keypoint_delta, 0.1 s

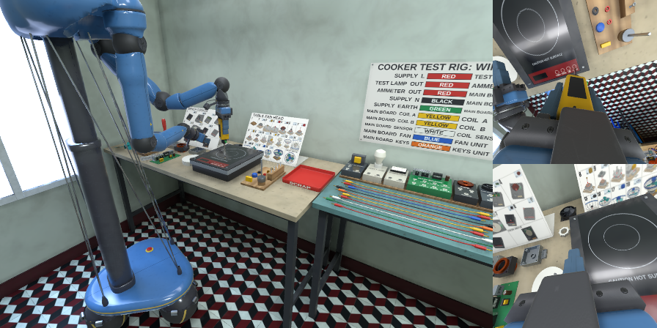R -243 453 1470, 44 51 73, 81 13 -58, 0. L -123 336 1270, -2 100 0, 41 1 -91, 46. Base. Camera 612, -1 38 92, 100 2 0

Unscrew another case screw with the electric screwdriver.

R497499500501500500501499500 L497498500495499511506499488 B511493499
